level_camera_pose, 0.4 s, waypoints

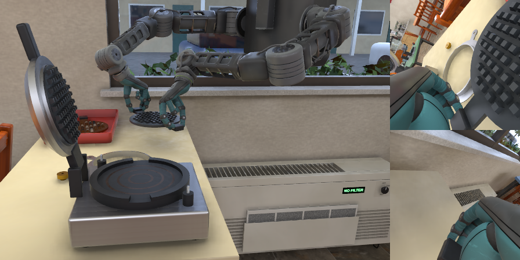R -216 317 1300, 4 100 -5, 79 0 61, 28, tips 16 25 124, 24 67 125, 6 68 125, -10 42 57. L -55 316 1088, 26 90 -34, 79 0 61, 28, tips 15 -23 124, 24 -66 125, 6 -66 125, -10 -42 57. Base. Camera 1261, 1 29 96, 100 -2 0
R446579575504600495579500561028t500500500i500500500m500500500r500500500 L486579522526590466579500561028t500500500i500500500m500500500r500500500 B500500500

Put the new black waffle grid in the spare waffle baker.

R444576570503600495579501561013t504533487i498483495m499483493r500501499 L484575517526590466579500561013t503465487i498516494m499517493r500499499
